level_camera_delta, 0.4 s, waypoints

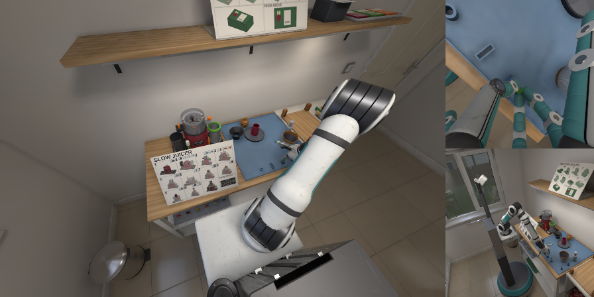R 402 770 537, -14 91 39, 94 0 33, 5, tips 0 -11 147, 111 -36 131, 7 8 148, -7 8 147, -112 -37 129. Base. Head -20 52. Camera 857, 0 79 62, 100 0 0

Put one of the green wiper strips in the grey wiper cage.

R501493500499500500495t500513492i491503508m494493493r506493494l510503509 B500500500
